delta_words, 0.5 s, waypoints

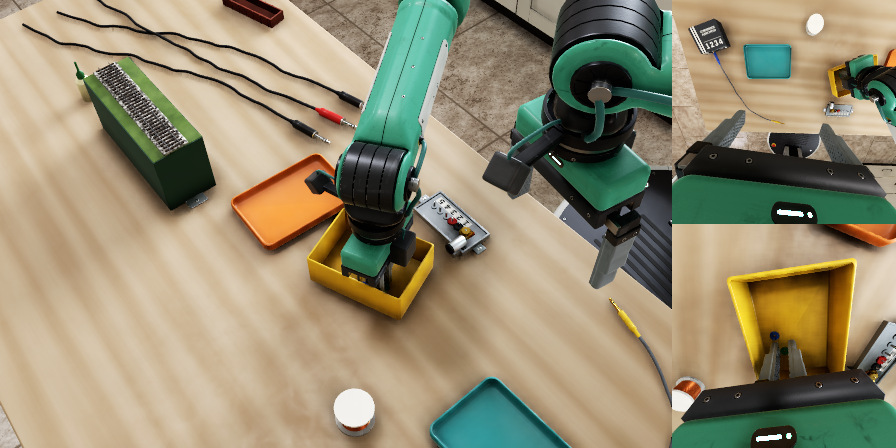R 0 870 581, 0 100 -1, 47 1 88, 13. L 165 578 438, 0 100 0, -48 0 88, 110. Camera 886, -5 79 62, 100 7 0

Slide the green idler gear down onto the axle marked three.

R up 13 away 1 tipaway 0 close 4 L right 0 tipaway 0
